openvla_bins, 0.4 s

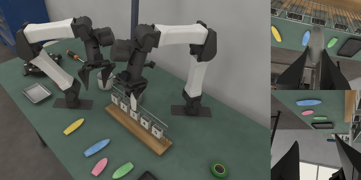R -166 -15 864, 20 98 -4, 81 -15 56, 75. L -4 19 821, -25 86 45, 71 48 -51, 30. Camera 1633, 1 -73 -68

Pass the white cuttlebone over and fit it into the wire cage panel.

128 128 128 128 128 128 255 132 132 135 133 130 126 97
